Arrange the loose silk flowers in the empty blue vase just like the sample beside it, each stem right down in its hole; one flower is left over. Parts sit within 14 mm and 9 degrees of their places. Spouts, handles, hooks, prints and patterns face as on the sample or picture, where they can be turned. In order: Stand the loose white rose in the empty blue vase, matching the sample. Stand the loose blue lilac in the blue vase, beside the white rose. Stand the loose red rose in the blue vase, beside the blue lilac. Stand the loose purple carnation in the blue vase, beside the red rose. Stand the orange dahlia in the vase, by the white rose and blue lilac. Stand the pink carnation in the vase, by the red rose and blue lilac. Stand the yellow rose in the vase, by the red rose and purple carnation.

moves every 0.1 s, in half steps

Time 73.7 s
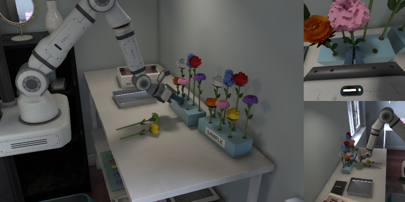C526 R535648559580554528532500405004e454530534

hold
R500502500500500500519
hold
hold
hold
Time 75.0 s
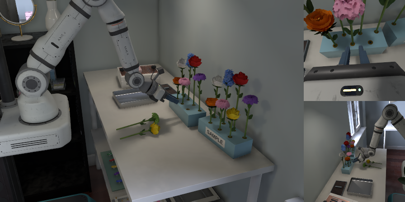C526 R525646554577559525532499405023e447524532

R450488463486504534500
R452490465484504536500
R454492463484502538500
R456492463484502538500
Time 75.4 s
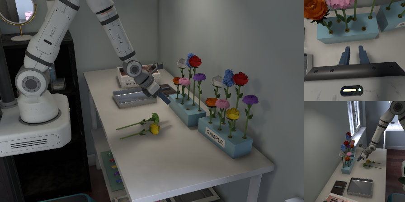C526 R515644547560578516530497405023e436516528

R457494458484502538500
R457496460484502538500
R457496458484502538500
R457498458486500540500
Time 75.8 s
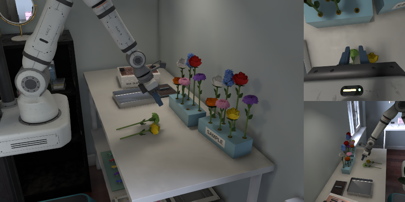C526 R507643539538592506530494405023e431513525

R457498456486500540500
R457500458486500540500
R457500456486500540500
R459502456488500540500
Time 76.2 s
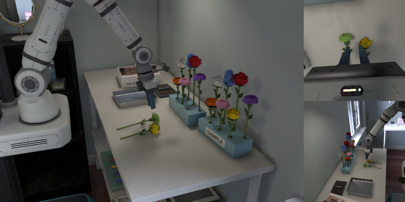C526 R498642530512599498532494405023e431513523

R459504456490500539500
R459506456490500539500
R459508456490500539500
R459510456490502539500
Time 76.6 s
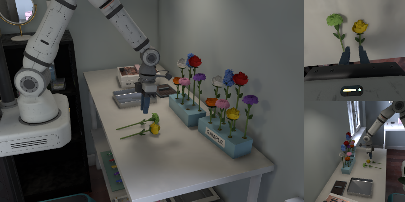C526 R490643522485599491533497406023e437515521

R461516456492502537500
R463522458494502533500
R470528465495500525500
R479528478496500515500
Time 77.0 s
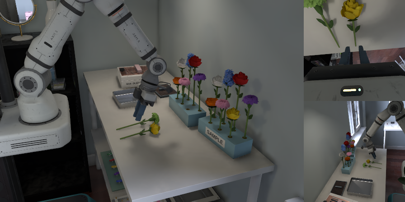C526 R483647514465593488532500405023e445521519

R489522489
hold
R498504498500500500500
R500500500
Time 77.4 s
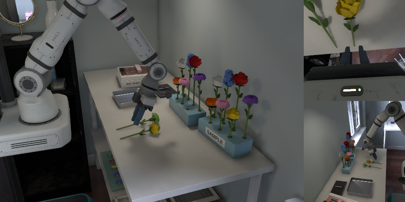C526 R481650512461591486532500405023e447522519

hold
R500502500
R498514502
R496530502
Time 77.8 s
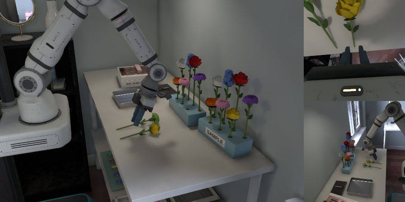C526 R481651512461591486532500405023e448523519

R496550502
R498562500500498500500
R500558500
R500540502
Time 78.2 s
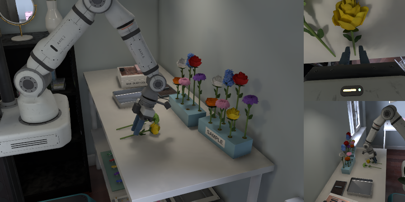C526 R481663512461591486533500406023e455529519

R500520500
R500506500
hold
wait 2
R500500500500500500477
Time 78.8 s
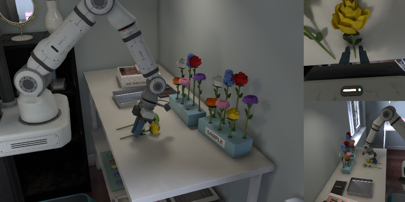C526 R481665513461591486533500406023e456530519

hold
hold
hold
hold
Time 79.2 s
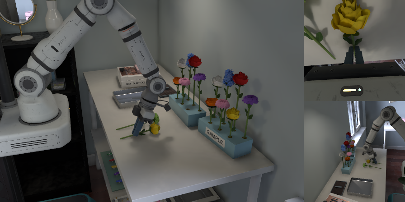C526 R481665513461591486533500406005e456530519

hold
R500496500
R500484500
R502470502500500496500
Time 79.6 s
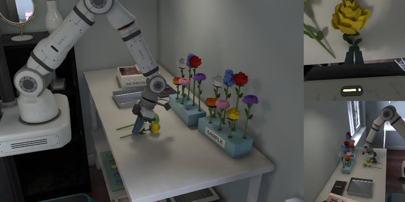C526 R481664513461591486533500406004e456530519

R511452507503500488500
R519440512504498477500
R528438517504498467500
R532444521506498461500
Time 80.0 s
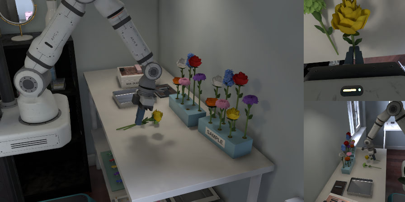C526 R485652515478597488534496406004e445521520

R539450524508498459500
R543456525508498459500
R545460527506500459500
R545464529508502459500
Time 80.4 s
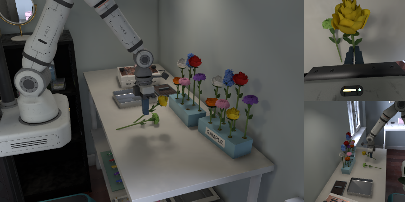C526 R494643520506600492533490406004e432513520

R547468529510502459500
R549470529510500459500
R551472529512500458500
R551474529512500460500
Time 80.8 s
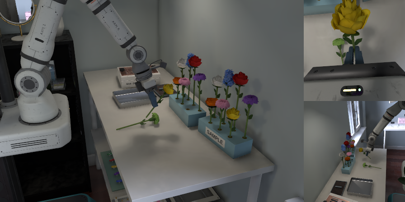C526 R504638526534594499529489405004e425510521

R551478529514500460500
R552480533516498462500
R552482533518498462500
R554482530518498462500
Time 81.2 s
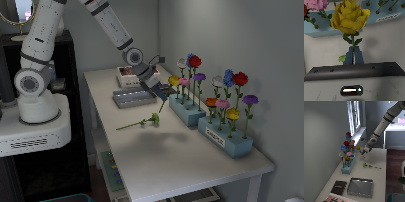C526 R513634532554584507527491404004e425510521

R556484530518496462500
R558486530518496462500
R558492530518494464500
R560496530518494466500
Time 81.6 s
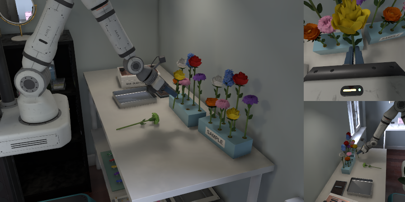C526 R526631538575563520529496404004e432513522

R564502533515492472500
R566508533512492481500
R555514526
R538514516
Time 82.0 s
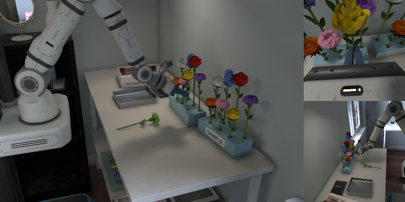C526 R538634544580553527532500405004e444520523

R517508508
hold
R500500500
hold
hold
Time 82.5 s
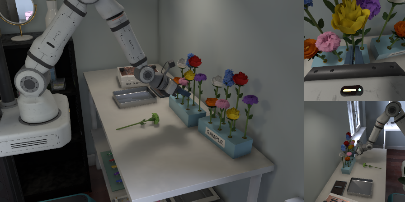C526 R539634545580553527532500405004e446522524

R498502500
R498506500
R500510500
R500514500
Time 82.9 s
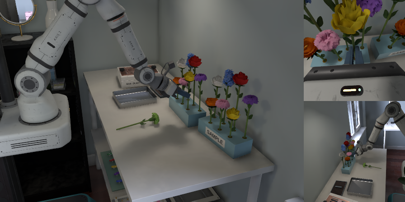C526 R539635545580553527532500405004e447522524

R500516500
R500518500
R500526500
R500534500
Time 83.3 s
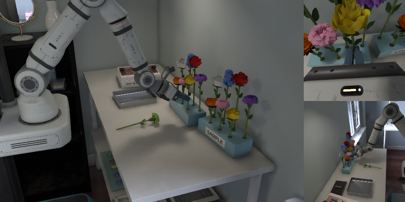C526 R539639545580553527532500405004e450525524

R500538500
R500540500
R500536500
R500530500
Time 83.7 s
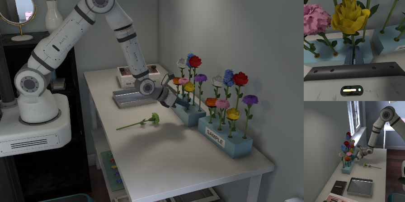C526 R539648545580553527532500405004e455530525

R500520500
R500512500
hold
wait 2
R500500500500500500526
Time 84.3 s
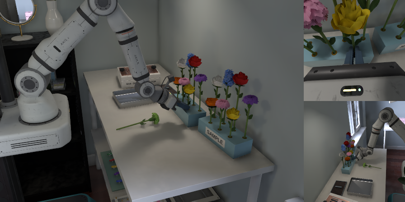C526 R539650545580553527532500405004e457532525

hold
hold
hold
hold
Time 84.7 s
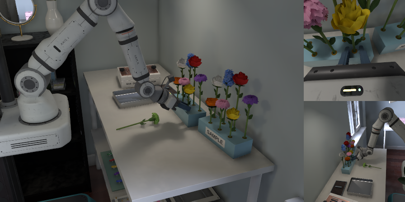C526 R539650545580553527532500405030e457532525

hold
R498500498
R487496495
R473490491500500502500
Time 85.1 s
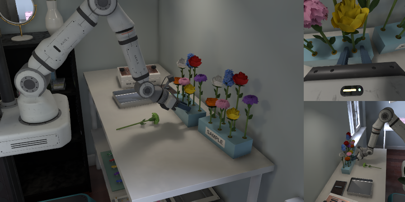C526 R539650545580553527532500405030e457532525

R452480483499498506500
R433470475496500515500
R416458469492500523500
R408450468491500527500
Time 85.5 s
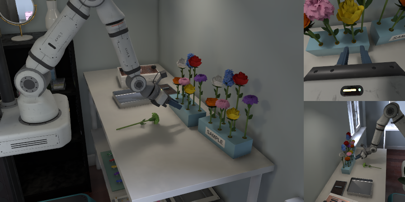C526 R526644540575560526532500405030e447522522

R406446466491498527500
R410448468493498525500
R425454474492498523500
R440462480492500521500
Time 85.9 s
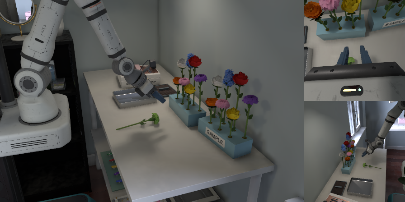C526 R510635535565572524533501406030e425510518

R458472484494502515500
R471480489495502509500
R485490494
hold
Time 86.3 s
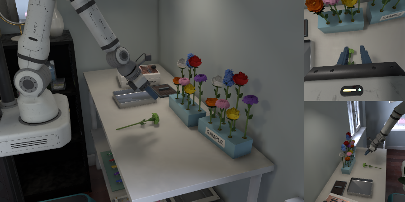C526 R502630532558579520533500406030e415506518

hold
hold
hold
hold
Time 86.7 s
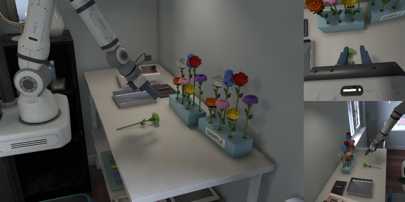C526 R502630532558579520533500406030e415506518

hold
hold
hold
hold
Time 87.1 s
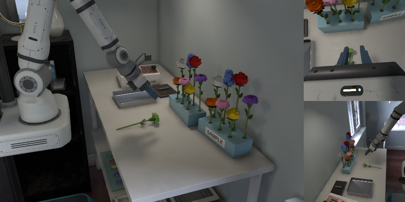C526 R502630532558579520533500406030e415506518

done
